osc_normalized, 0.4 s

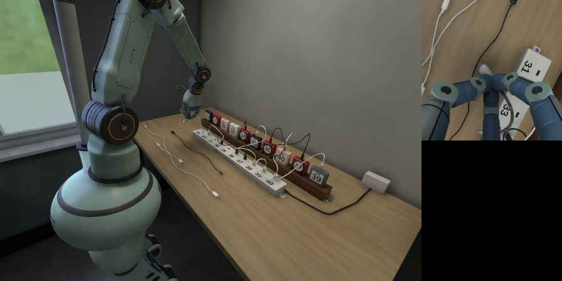R 372 211 179, -2 39 -92, 100 -3 -4, 0, tips 0 -7 146, 7 4 146, -7 3 146. Base. Camera -100 -619 556, 53 71 -48, 81 -58 3

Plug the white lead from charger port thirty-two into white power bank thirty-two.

[0.227, -0.157, 0.173, -0.037, -0.449, -0.010, 1.00, 0.000, 0.000, 0.000, 0.000, 0.000, 0.000, 0.000, 0.000, 0.000, 0.000, 0.000, 0.000]
